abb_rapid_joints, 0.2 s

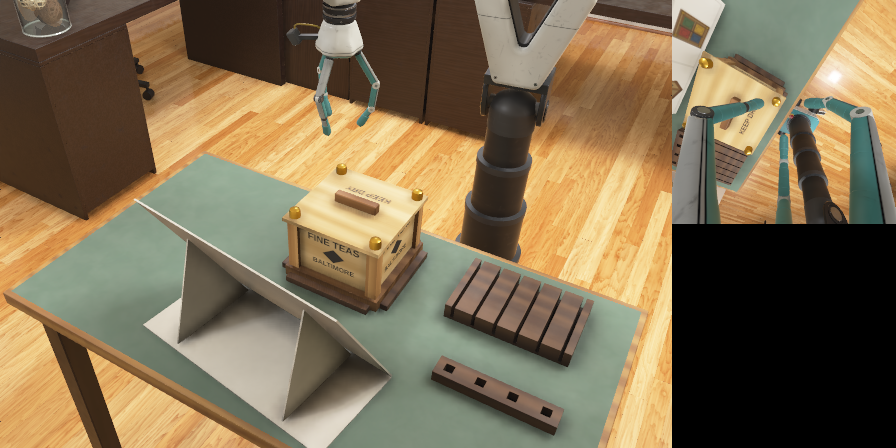R joints 77 91 -73 140 -87 92 57, 254 -300 1052, 0 0 -100, -99 12 0, 70, tips 0 -41 200, 36 21 199, -35 20 200. Torso joints 437. Base. Camera 1285 149 1691, -71 -32 -62, -41 91 0
MoveAbsJ [76.6,90.9,-72.5,140.4,-87.3,92.2,56.7], vmax, fine, tool0;
g_MoveTo 69.6;
Set_thumb [0.0,-41.3,199.7];
Set_index [35.9,20.7,199.5];
Set_middle [-35.4,20.3,199.5];
Set_torso [436.6];
Set_base [0.0,0.0,0.0];

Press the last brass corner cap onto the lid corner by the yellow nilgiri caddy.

MoveAbsJ [76.7,91.1,-72.3,140.4,-86.9,92.5,56.5], vmax, fine, tool0;
g_MoveTo 70.1;
Set_thumb [0.0,-41.5,199.7];
Set_index [36.2,21.0,199.5];
Set_middle [-35.7,20.3,199.6];
Set_base [-0.1,-0.1,0.0];
